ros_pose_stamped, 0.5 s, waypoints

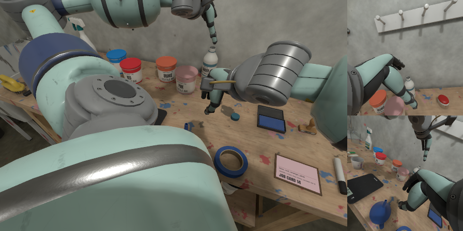R 284 327 258, -10 22 -97, 43 89 16, 35, tips 15 22 124, 21 72 125, 4 73 125, -12 74 122. L 434 556 356, 57 7 -82, -42 -83 -36, 96, tips 15 12 123, 21 -106 124, 4 -106 125, -13 -107 122. Camera 80 74 544, 26 63 -73, 92 -40 -1
right_pose: {position: {x: 0.2836, y: 0.3271, z: 0.2583}, orientation: {x: -0.212, y: -0.970, z: -0.098, w: 0.072}}
right_gripper: {position: 0.0354}
right_thumb: {thumb_x: 0.0148, thumb_y: 0.0220, thumb_z: 0.1242}
right_index: {index_x: 0.0210, index_y: 0.0720, index_z: 0.1250}
right_middle: {middle_x: 0.0041, middle_y: 0.0729, middle_z: 0.1252}
right_ring: {ring_x: -0.0124, ring_y: 0.0743, ring_z: 0.1217}
left_pose: {position: {x: 0.4340, y: 0.5565, z: 0.3559}, orientation: {x: -0.915, y: 0.264, z: -0.279, w: 0.118}}
left_gripper: {position: 0.0960}
left_thumb: {thumb_x: 0.0150, thumb_y: 0.0120, thumb_z: 0.1231}
left_index: {index_x: 0.0211, index_y: -0.1057, index_z: 0.1242}
left_middle: {middle_x: 0.0040, middle_y: -0.1062, middle_z: 0.1253}
left_ring: {ring_x: -0.0126, ring_y: -0.1069, ring_z: 0.1215}

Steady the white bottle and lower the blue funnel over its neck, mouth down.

right_pose: {position: {x: 0.2656, y: 0.3794, z: 0.1741}, orientation: {x: -0.081, y: -0.985, z: -0.120, w: 0.090}}
right_gripper: {position: 0.0375}
right_thumb: {thumb_x: 0.0146, thumb_y: 0.0201, thumb_z: 0.1244}
right_index: {index_x: 0.0209, index_y: 0.0728, index_z: 0.1249}
right_ring: {ring_x: -0.0124, ring_y: 0.0736, ring_z: 0.1217}
left_pose: {position: {x: 0.4753, y: 0.6102, z: 0.3450}, orientation: {x: -0.918, y: 0.091, z: -0.353, w: 0.156}}
